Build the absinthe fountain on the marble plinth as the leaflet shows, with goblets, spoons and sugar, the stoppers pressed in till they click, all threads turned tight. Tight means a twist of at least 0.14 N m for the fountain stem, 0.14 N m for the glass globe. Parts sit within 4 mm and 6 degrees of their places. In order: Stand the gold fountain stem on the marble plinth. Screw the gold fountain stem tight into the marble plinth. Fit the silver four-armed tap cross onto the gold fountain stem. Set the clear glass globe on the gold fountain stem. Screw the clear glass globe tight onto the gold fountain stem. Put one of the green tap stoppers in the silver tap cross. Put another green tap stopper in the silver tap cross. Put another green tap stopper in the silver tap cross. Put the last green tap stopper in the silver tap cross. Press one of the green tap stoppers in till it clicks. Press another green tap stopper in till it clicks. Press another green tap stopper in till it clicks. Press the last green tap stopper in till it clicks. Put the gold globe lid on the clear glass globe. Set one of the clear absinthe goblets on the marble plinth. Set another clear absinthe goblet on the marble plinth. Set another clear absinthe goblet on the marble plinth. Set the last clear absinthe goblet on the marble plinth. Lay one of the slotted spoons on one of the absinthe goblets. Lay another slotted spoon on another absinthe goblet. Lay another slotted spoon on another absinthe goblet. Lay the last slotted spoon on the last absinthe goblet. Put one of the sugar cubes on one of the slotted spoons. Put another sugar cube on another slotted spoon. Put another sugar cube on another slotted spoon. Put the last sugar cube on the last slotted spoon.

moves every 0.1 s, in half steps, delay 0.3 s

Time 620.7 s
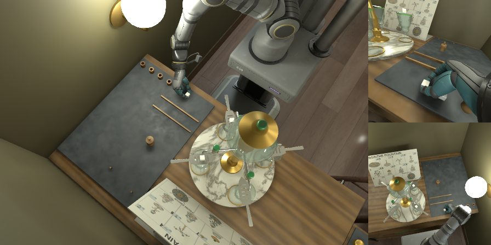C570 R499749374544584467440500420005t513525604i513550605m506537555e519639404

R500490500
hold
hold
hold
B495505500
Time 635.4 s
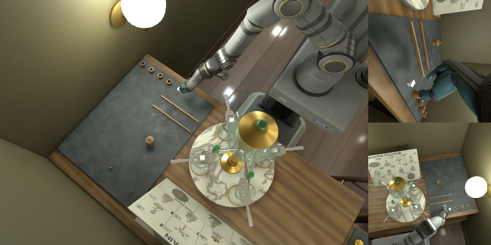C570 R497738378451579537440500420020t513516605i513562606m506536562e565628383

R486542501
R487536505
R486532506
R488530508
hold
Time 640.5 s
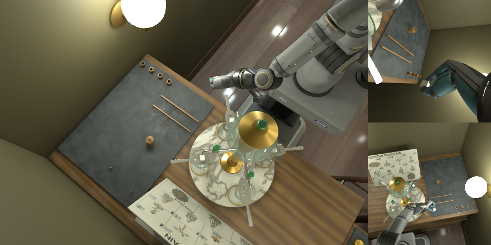C570 R524700363485578561403499477006t513525604i513549606m506538554e606605365

R613448417504516498500
R613452414504514498500t502508498
R612458412
R610462408503508497500
R610466405
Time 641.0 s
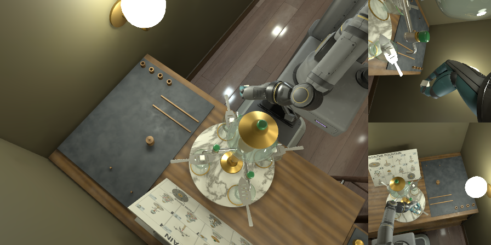C570 R549687346497577564400501494006t513525604i513549606m506538554e616604370

R608472401503502500500
R607478397
R605484393503498500500
R601490389501496499500
R592500384500492500500
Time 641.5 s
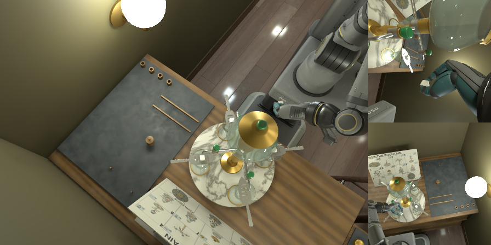C570 R569680330500576565400501499006t514525604i513549606m506538554e615604366

R580510379499490499500
R560524371497488500500
R536538368497486500500
R501554374496488502500
R466564383494488500500
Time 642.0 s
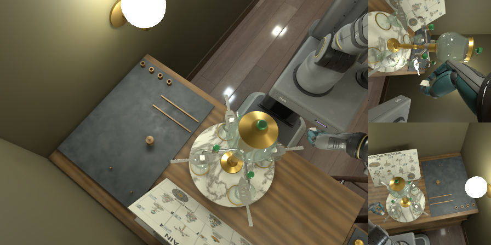C570 R591678306497575566400501495006t514525604i513549606m506538554e610608349

R431572400494492500500
R408574414494494500500
R392574429494496500500
R380574439494498500500
R373572450494500500500
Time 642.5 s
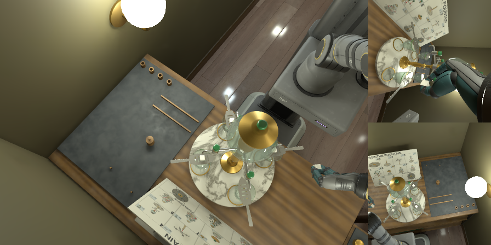C570 R591688281492576564401501487006t514525604i513549606m506538554e606620328

R369570457
R369566462494502503500
R372562468494502503500
R388552474496502502500
R410540483496502502500
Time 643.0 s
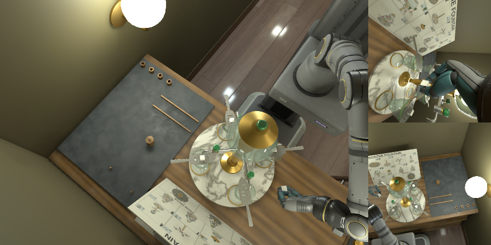C570 R569703269492578562401501487006t514525604i513549606m506538554e598633317

R440526492
R466514496t499508498
hold
hold
hold
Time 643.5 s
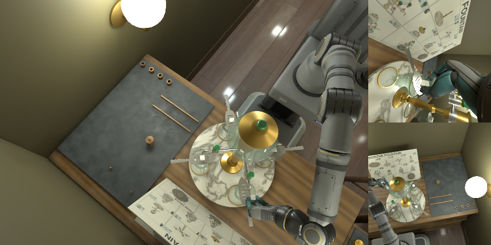C570 R550712264493579561401500489006t514525604i513549606m506538554e591646313

hold
hold
hold
Rt502507498
hold
hold
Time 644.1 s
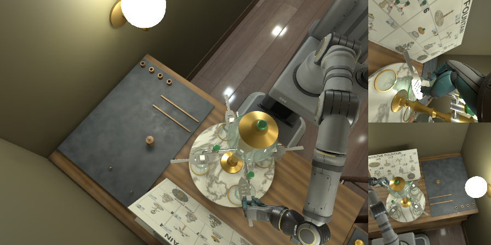C570 R547714263492580560401499489006t512525604i513549606m506538554e590647313

hold
hold
R497498503
hold
hold
hold
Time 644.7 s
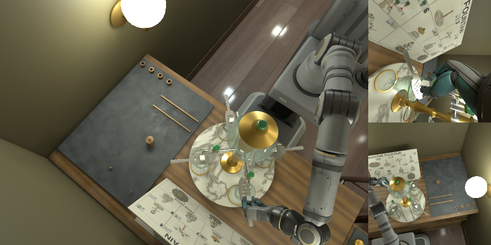C570 R547714263492580560401499488006t513525604i513549606m506538554e590647313

hold
R495504517501502499500
R493510531501504499500
R492514536
R493516529
R495518517500502500500
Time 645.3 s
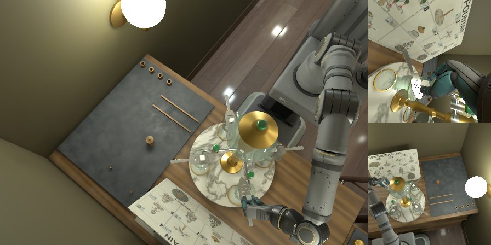C570 R547714265493579560401500489006t513525604i513549606m506538554e590646313

R498518509t500506499i501494498
Rt500502500i500498500
Rt500499500i500501500
R499502501t500499500i500501500
Rt500498500i500502500
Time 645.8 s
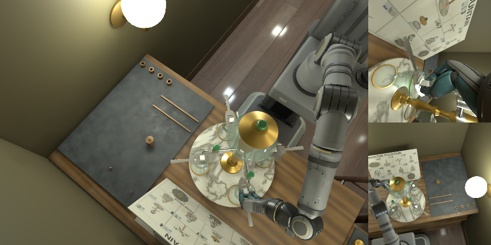C570 R546717269494579561400500491006t513524604i513549606m506538554e589644315

Rt500498500i499502500
Rt500495499i499507499m500500501
Rt500495500i500508499m500498503
Rt500498500m500499503
Rt500501500i500503500m500498504
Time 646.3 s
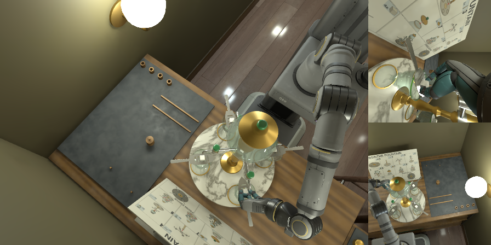C570 R546718269494579561400500491010t513522605i513552606m506538554e589645315

Rm499500505
Rm499501505
hold
hold
R502484480m500500501
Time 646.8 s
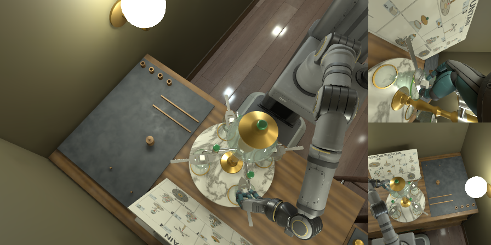C570 R546718269494579561400500491015t513520604i513559606m505536560e588645315

R506466457t500497500i500503500
R524444438t500491500i500508500
R545428433t500486500i500513500
R571420443t500486500i500513500
R590416457
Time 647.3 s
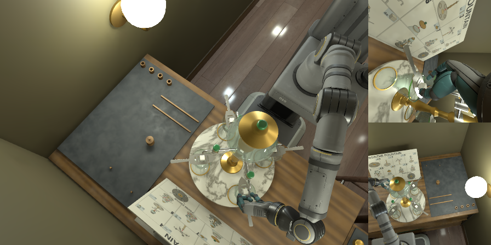C570 R546715265494579561400500491017t513519604i513561606m505536562e589646313

R602416468
R602418474
R590432479
R571446484
R545466492
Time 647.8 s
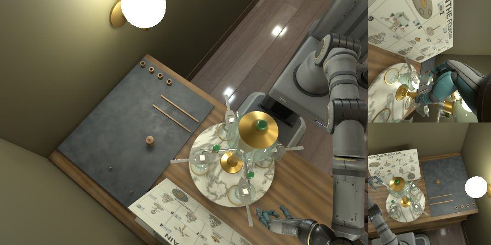C570 R560701255494579561400500491039t513504604i513575606m505536562e598651309

hold
hold
hold
hold
hold
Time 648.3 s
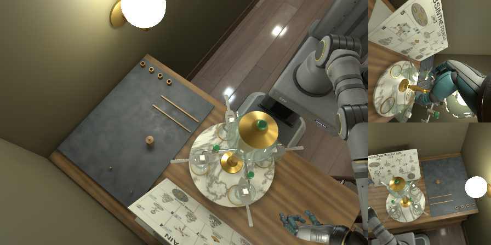C570 R574690252494579561400500491040t513503604i513575606m505536562e606653306

hold
hold
hold
hold
hold
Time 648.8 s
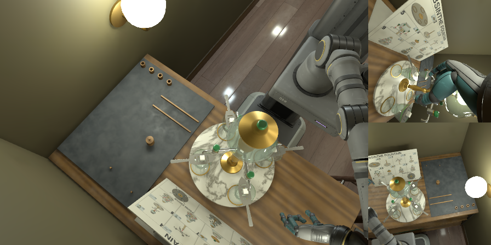C570 R574690252494579561400500491040t513503604i513575606m505536562e606653306

hold
hold
hold
hold
hold
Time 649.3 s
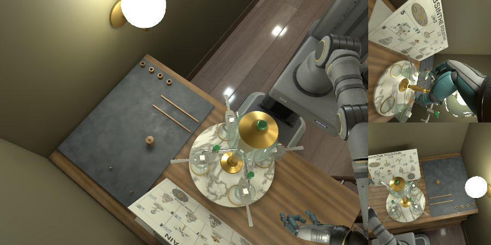C570 R574690252494579561400500491040t513503604i513575606m505536562e606653306

done
